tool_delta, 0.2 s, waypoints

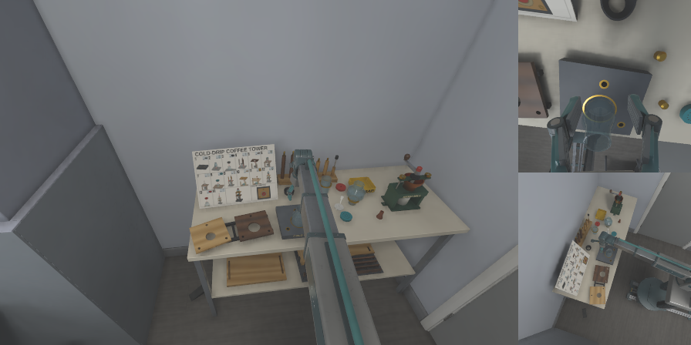R 182 797 784, 0 100 0, 95 0 31, 63. Camera 921, 0 64 77, 100 0 0

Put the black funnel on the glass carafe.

R562513524500500485515
